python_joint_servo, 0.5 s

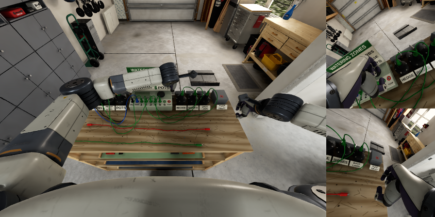R joints 37 91 -52 131 45 -59 79, 444 -381 1052, 4 10 -99, 93 -38 0, 10, tips 17 30 106, 18 65 107, 7 43 74, -10 40 66, -21 39 60. L joints 77 13 -83 92 41 -82 82, 593 -57 1067, 1 -11 -99, -100 -2 -1, 9, tips 18 -30 106, 18 -64 107, 7 -43 74, -10 -40 66, -22 -39 60. Torso joints 814. Base. Head 0 53. Camera 124 0 1518, 60 0 -80, 0 -100 0
right.servo_j([0.641, 1.592, -0.909, 2.283, 0.788, -1.034, 1.372])
right.gripper.move(0.010)
right.move_thumb(0.017, 0.030, 0.106)
right.move_index(0.018, 0.065, 0.107)
right.move_middle(0.007, 0.043, 0.074)
right.move_ring(-0.010, 0.040, 0.066)
right.move_little(-0.021, 0.039, 0.060)
left.servo_j([1.335, 0.232, -1.447, 1.603, 0.719, -1.425, 1.433])
left.gripper.move(0.009)
left.move_thumb(0.018, -0.030, 0.106)
left.move_index(0.018, -0.064, 0.107)
left.move_middle(0.007, -0.043, 0.074)
left.move_ring(-0.010, -0.040, 0.066)
left.move_little(-0.022, -0.039, 0.060)
torso.move(0.814)
base.move(0.000, 0.000, 0.000)
head.move(-0.001, 0.926)

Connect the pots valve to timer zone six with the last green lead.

right.servo_j([0.641, 1.590, -0.909, 2.284, 0.786, -1.037, 1.373])
right.move_thumb(0.017, 0.029, 0.106)
right.move_middle(0.007, 0.044, 0.074)
right.move_little(-0.021, 0.039, 0.059)
left.servo_j([1.307, 0.525, -1.439, 1.995, 0.718, -1.559, 1.582])
left.move_thumb(0.018, -0.029, 0.106)
